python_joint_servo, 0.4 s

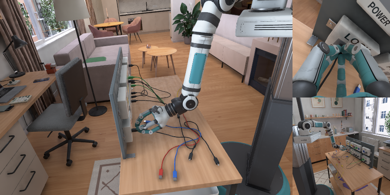R joints -61 87 79 32 -53 100, 485 554 902, 76 49 -42, 41 -87 -27, 9, tips 0 -12 146, 10 -3 146, 7 10 145, -8 11 146, -13 -5 146. Torso joints 943. Base. Camera 108 1088 1410, 45 -75 -48, -88 -47 -9
arm.servo_j([-1.069, 1.526, 1.373, 0.564, -0.923, 1.739])
arm.gripper.move(0.009)
arm.move_thumb(0.000, -0.012, 0.146)
arm.move_index(0.010, -0.003, 0.146)
arm.move_middle(0.007, 0.010, 0.145)
arm.move_ring(-0.008, 0.011, 0.146)
arm.move_little(-0.013, -0.005, 0.146)
torso.move(0.943)
base.move(0.000, 0.000, 0.000)

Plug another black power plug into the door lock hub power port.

arm.servo_j([-1.071, 1.531, 1.369, 0.564, -0.944, 1.745])
arm.gripper.move(0.000)
arm.move_thumb(0.000, -0.011, 0.145)
arm.move_index(0.008, -0.003, 0.144)
arm.move_middle(0.005, 0.007, 0.144)
arm.move_ring(-0.005, 0.006, 0.144)
arm.move_little(-0.009, -0.003, 0.145)
base.move(0.000, 0.000, -0.001)
